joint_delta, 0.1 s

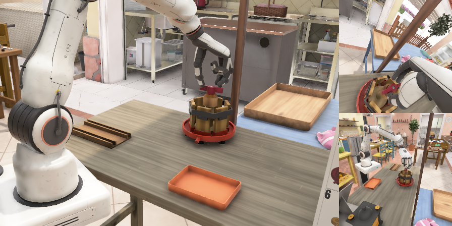R joints -15 17 92 -42 49 37, 721 115 218, 0 0 -100, 95 -32 0, 46, tips 21 33 176, 33 100 178, 9 101 178, -14 57 94, -30 55 84. Torso joints 461. Base. Camera -152 -791 589, 56 74 -37, 80 -59 2

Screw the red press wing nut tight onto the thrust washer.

R500482485506536466501t500500500i500500500m500500500r500500500l500500500 B500500500
